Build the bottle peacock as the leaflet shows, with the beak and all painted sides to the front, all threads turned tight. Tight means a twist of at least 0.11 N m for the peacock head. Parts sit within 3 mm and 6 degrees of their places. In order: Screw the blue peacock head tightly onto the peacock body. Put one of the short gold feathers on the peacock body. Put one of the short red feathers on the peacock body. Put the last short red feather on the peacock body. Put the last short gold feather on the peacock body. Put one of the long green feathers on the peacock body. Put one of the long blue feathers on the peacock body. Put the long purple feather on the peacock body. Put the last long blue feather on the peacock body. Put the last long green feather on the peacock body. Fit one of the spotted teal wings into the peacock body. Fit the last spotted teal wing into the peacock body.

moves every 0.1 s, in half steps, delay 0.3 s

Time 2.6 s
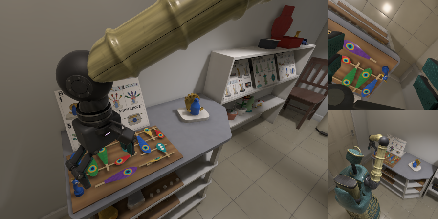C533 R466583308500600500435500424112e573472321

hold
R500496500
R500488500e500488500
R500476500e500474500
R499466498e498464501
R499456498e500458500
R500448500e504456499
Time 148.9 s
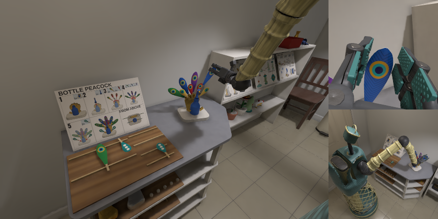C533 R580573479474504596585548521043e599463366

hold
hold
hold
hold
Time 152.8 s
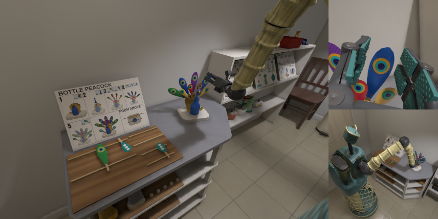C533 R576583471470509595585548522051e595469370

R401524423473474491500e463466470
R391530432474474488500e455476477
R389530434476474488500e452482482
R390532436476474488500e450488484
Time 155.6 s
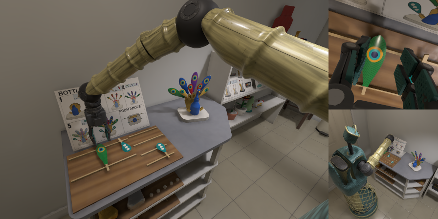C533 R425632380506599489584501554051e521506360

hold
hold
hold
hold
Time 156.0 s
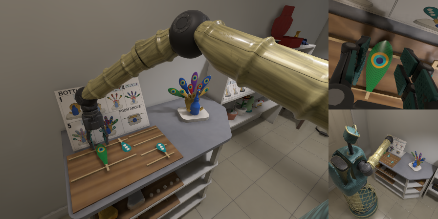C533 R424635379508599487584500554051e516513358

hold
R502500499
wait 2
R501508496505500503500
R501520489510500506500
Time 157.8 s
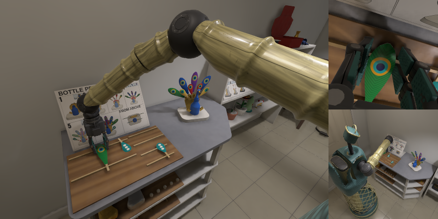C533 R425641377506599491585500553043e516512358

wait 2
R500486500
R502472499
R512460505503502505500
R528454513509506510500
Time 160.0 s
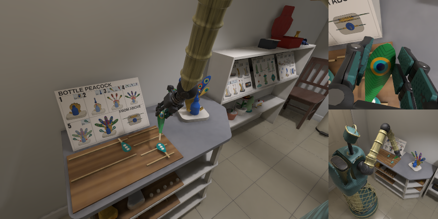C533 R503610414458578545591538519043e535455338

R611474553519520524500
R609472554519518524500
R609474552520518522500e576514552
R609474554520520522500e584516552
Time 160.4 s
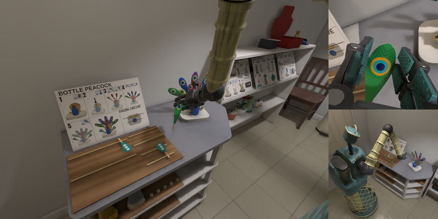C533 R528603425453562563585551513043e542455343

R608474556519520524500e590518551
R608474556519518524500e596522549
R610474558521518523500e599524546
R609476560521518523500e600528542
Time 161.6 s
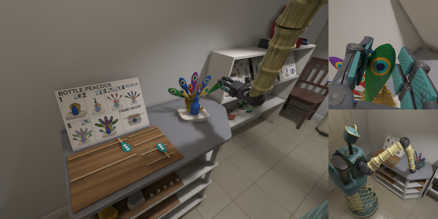C533 R594587464466507594555582513043e598469370

hold
hold
hold
hold
R496498499
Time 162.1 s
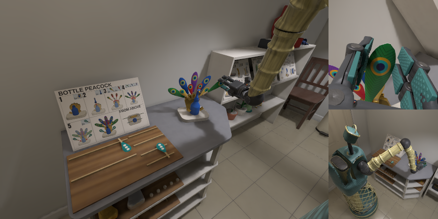C533 R595587467468505595554583514043e600472372

hold
hold
hold
R509518512501500502500
R517538526
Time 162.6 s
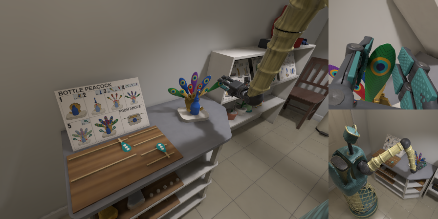C533 R594587467468506595554583514043e600472372

R524554535
R523554539
R511532541e507542519
R494508541e501524510
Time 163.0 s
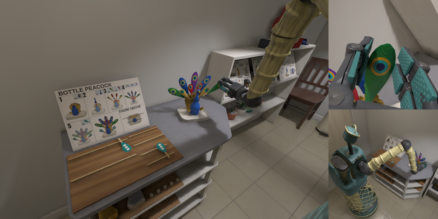C533 R597593471468505595554583514043e601476375

R486496535e493510504
R484494527e490506503
R488492516e492500500
R489490507e491494498
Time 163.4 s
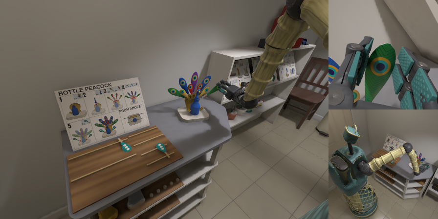C533 R598599481468505595553583514043e602486379

R490490501e496496499
R491494496
hold
hold
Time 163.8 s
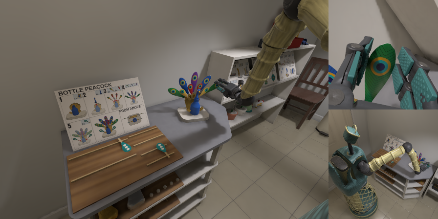C533 R596598484468505595554583514043e600486379

R500498500
hold
hold
hold
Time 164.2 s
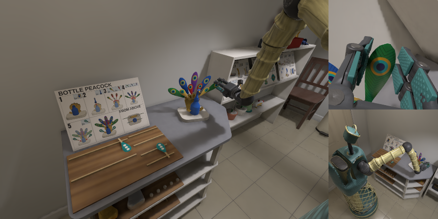C533 R595597484468505595554583514043e600486379

R499498498
hold
R499498498
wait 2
R498500499
R496502499
R493504498
R491504496
R491504496
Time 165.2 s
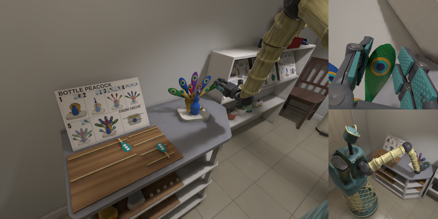C533 R595597484468505595554583514043e600486379

R491504496
R489504497
R489506497
R489506497
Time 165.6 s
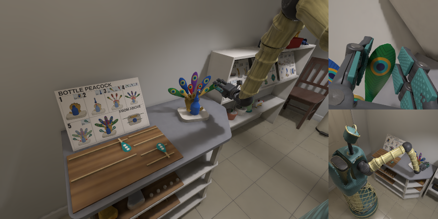C533 R593598483468505595554583514043e599486379

R489504497
R489504497
R489504497
R491504496
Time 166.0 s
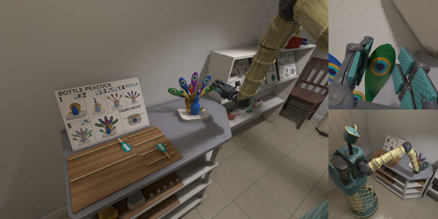C533 R591600483468505595554583514043e597487380

R491504496
R491504496
R493504498
R493502498
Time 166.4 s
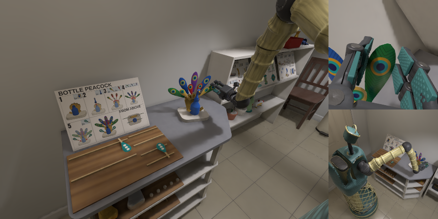C533 R589601482468505595554583514043e596488380

R493502498
R500498500
R500498500
hold
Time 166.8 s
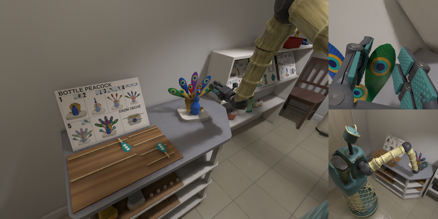C533 R588602482468505595554583514043e595489380

hold
hold
hold
R498498499500500500511
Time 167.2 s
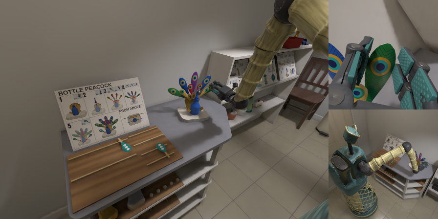C533 R588602482468505595554583514043e595489380

hold
R498498499500498500500
hold
R501500498
R509496481496502493500
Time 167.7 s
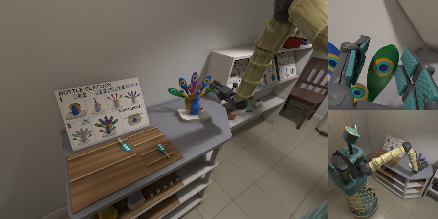C533 R588602482468505595554583514054e594489380

R515492457492504484495
R499496426485504473500
R475504399476506463500e414430457
R458512389472504458500e389430447
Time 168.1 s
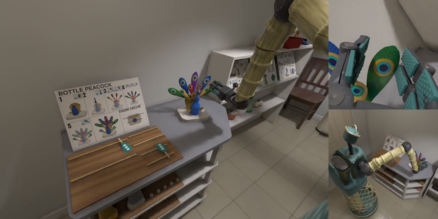C533 R589602481468507594556582513054e594487380

R452516389472502456500e374444440
R446520392470498456500
R441520396468496459500
R436520399469494461500e369470421
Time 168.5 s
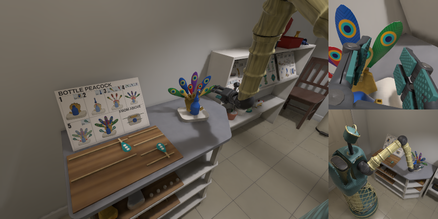C533 R585603461475529592575566499049e577474371

R428522399469490461500e378474416
R427522406468488465500e391478415
R421524407466484466500e402480412
R418524410465482468500e429476420
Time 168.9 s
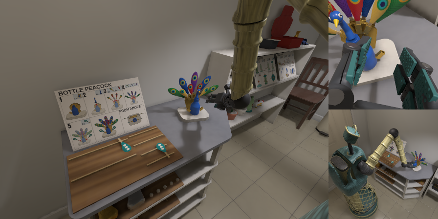C533 R573608438486555582592538490049e548465356

R416524411463480470500e465468437
R413524415464478472500e487466452
R412524420462476475500e497472464
R407526421461474477500e512474482
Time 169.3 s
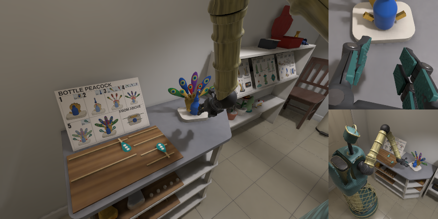C533 R556613417494575565599512495049e527461338

R402524427460474482500
R400526434459472484500
R396526443459470486500
R389528457458470490500
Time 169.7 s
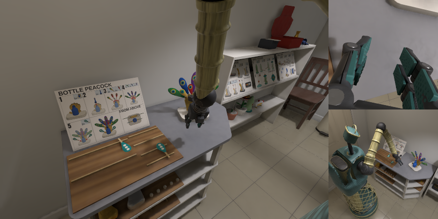C533 R537618399502590543599493512049e524456329

R387528472455470495500
R403534484460474498500
R429542490467478499500e545578592
R458540490475484500500e528568567
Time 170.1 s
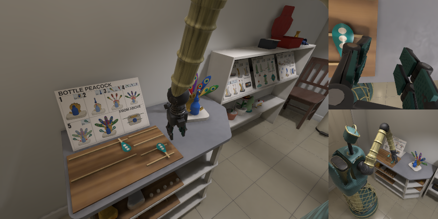C533 R515624387506599515593489536049e535456339

R482532494484492502500e520548544
R495520497
hold
hold
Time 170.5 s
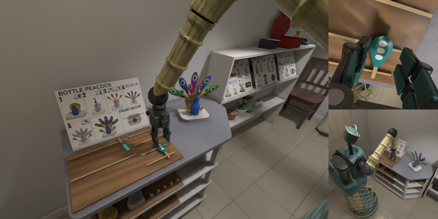C533 R499633384509599491585497552049e545471358

hold
R502510501
R502522501
R502524499
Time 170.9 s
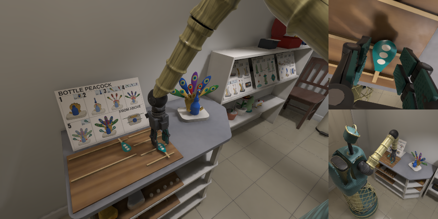C533 R498635384508599488585500553049e546474361

R501520498
R499514498
R500508500
R500504500
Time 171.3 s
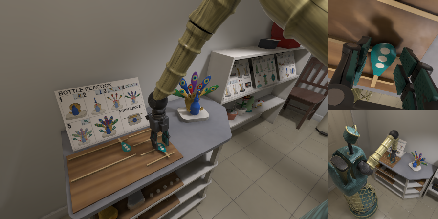C533 R499639384508599488585500553049e545476362

hold
R499500498500500500483
hold
hold
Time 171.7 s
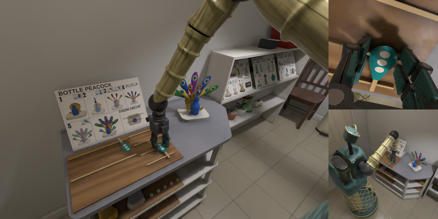C533 R499641384508599488585500553049e545478363

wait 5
R502500499
hold
R500500500
hold
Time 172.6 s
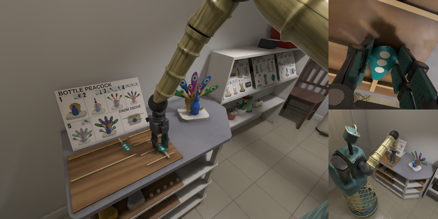C533 R499641383508599488585500553040e545478363

hold
R500488500
R501474502501500502500
R508460508506504507500
R523456517512510513500
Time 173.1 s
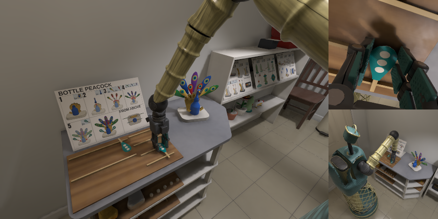C533 R499641383508599488585500553040e545478363

R550460540519518524500
R577468564527524530500
R590474575530526535500
R593478577530528535500
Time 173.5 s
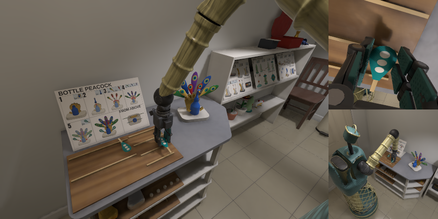C533 R503633387499600495587503549040e550470360

R593480577530528535500
R593480577532528535500
R593482577532526533500
R595482578532528533500
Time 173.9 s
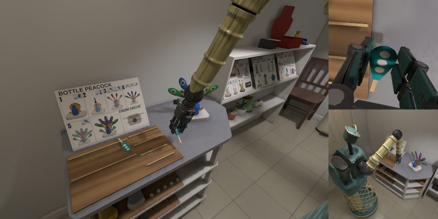C533 R522627403474595519593519532040e569462361

R595482578532528535500e599528530
R595484578532528535500e614540532
R595486578532528535500e622552532
R595484578532528535500e623560527
